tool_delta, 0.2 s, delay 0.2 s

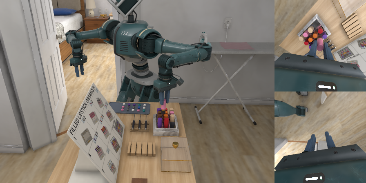R -399 587 1466, 0 100 -1, -51 -1 -86, 33. L 128 556 1009, -1 100 1, -83 0 -56, 22. Base. Camera 736, -1 44 90, 100 1 0

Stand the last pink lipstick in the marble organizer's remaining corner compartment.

R500500500 L542470514501501485491 B500500500
